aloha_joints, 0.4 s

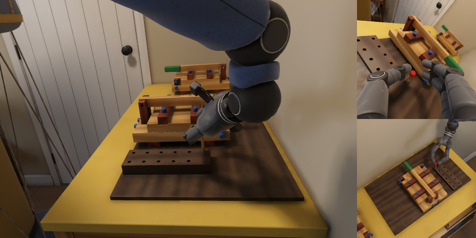R joints 67 55 -99 64 -56 59 61, 738 -429 133, -12 85 -51, 79 39 47, 24, tips 0 -24 176, 15 22 178, -15 22 178. Torso joints 920. Base. Camera 605 -980 394, 12 91 -40, 98 -17 -8
[1.176, 0.960, -1.731, 1.112, -0.982, 1.034, 1.058, 0.16, 0.000, -0.024, 0.176, 0.015, 0.022, 0.178, -0.015, 0.022, 0.178, 0.920, 0.000, 0.000, 0.000]

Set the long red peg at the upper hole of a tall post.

[1.167, 0.993, -1.696, 1.179, -0.954, 0.948, 1.082, 0.16, 0.000, -0.024, 0.177, 0.015, 0.023, 0.178, -0.015, 0.022, 0.178, 0.920, 0.000, 0.000, 0.000]
